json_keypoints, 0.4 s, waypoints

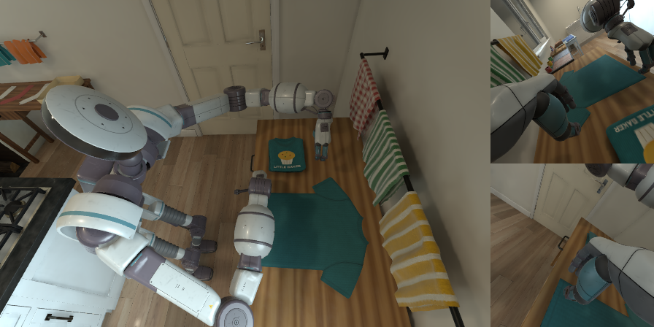R 510 156 853, 0 0 -100, -1 100 0, 36, tips 21 30 153, 30 86 155, 6 86 154. L 791 304 955, -2 -12 -99, -7 99 -11, 36, tips 21 -30 153, 30 -86 154, 6 -87 154. Base. Camera 610 -421 1886, -14 57 -81, 99 8 -12
{"right": {"points": [511.0, 155.0, 972.9, 510.5, 127.6, 852.8, 510.2, 183.5, 853.0], "thumb": [21.2, 29.8, 153.4], "index": [29.7, 85.7, 155.0], "middle": [6.3, 86.3, 154.1]}, "left": {"points": [793.1, 317.8, 1074.6, 788.9, 331.5, 952.3, 792.6, 276.3, 958.6], "thumb": [21.2, -30.1, 153.2], "index": [29.8, -85.8, 154.3], "middle": [6.3, -86.5, 154.3]}, "base": [0.0, 0.0, 0.000]}

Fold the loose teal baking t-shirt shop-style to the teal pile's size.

{"right": {"points": [510.7, 155.2, 973.3, 510.3, 127.9, 853.2, 510.0, 183.7, 853.5], "thumb": [21.7, 29.8, 152.7], "index": [29.7, 85.9, 155.3], "middle": [6.3, 86.6, 154.2]}, "left": {"points": [820.8, 278.2, 1101.7, 821.5, 305.2, 981.5, 821.2, 249.2, 982.0], "thumb": [21.1, -29.9, 153.2], "index": [29.8, -86.5, 154.1]}, "base": [0.1, -0.1, 0.000]}
